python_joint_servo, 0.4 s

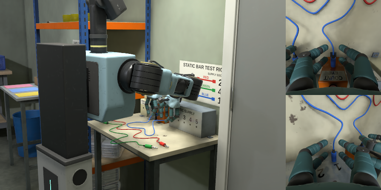R joints 76 -2 -81 51 86 -70 -31, 549 108 883, 2 37 -93, 16 92 37, 25, tips 18 -21 131, 19 21 131, -19 22 131, -19 -22 131. L joints 63 30 -56 69 62 -101 -69, 568 224 885, -5 1 -100, 16 99 0, 25, tips 19 21 131, 19 -20 131, -19 -22 131, -19 22 131. Torso joints 683. Base. Camera -644 -985 1326, 67 72 -20, 73 -68 1
right.servo_j([1.322, -0.033, -1.422, 0.896, 1.507, -1.223, -0.538])
right.gripper.move(0.025)
right.move_thumb(0.018, -0.021, 0.131)
right.move_index(0.019, 0.021, 0.131)
right.move_middle(-0.019, 0.022, 0.131)
right.move_ring(-0.019, -0.022, 0.131)
left.servo_j([1.106, 0.519, -0.980, 1.207, 1.082, -1.766, -1.203])
left.gripper.move(0.025)
left.move_thumb(0.019, 0.021, 0.131)
left.move_index(0.019, -0.020, 0.131)
left.move_middle(-0.019, -0.022, 0.131)
left.move_ring(-0.019, 0.022, 0.131)
torso.move(0.683)
base.move(0.000, 0.000, 0.000)

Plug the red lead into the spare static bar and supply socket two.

right.servo_j([1.361, 0.194, -1.472, 1.364, 1.434, -1.268, 0.034])
right.gripper.move(0.026)
left.servo_j([1.015, 0.707, -0.873, 1.459, 1.138, -1.842, -0.886])
left.gripper.move(0.026)
left.move_index(0.019, -0.021, 0.131)
